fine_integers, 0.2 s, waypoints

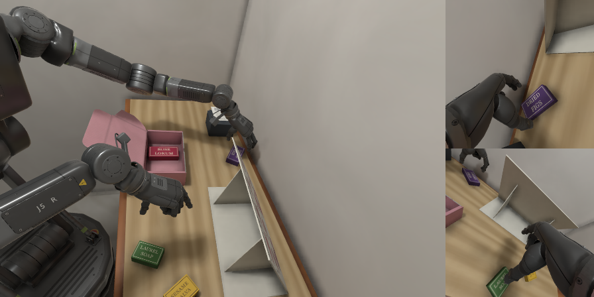R 535 86 174, 7 4 -100, 82 56 8, 72, tips 15 -12 123, 15 106 124, 6 44 75, -10 40 66, -22 39 60. L 601 547 94, 0 24 -97, -100 4 1, 81, tips 15 1 125, 24 -95 126, 7 -94 125, -10 -40 66, -22 -39 59. Base. Camera 708 -237 716, -16 74 -65, 91 36 19
53529,8604,17374,14451,27412,1113,7189,1515,-1228,12299,1527,10556,12368,582,4365,7468,-998,3993,6594,-2156,3896,5978,60086,54704,9419,-20499,21380,2600,8091,1482,131,12452,2357,-9478,12558,669,-9442,12533,-984,-4031,6613,-2157,-3890,5948,0,0,0

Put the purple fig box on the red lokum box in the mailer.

53467,8616,17407,14446,27414,1110,7145,1470,-1216,12319,1529,10499,12359,581,4364,7457,-943,4031,6562,-2134,3894,5978,60619,54990,7985,-20560,21075,2729,8118,1475,178,12444,2356,-9542,12553,667,-9515,12530,-990,-4028,6546,-2136,-3884,5952,2,-2,3
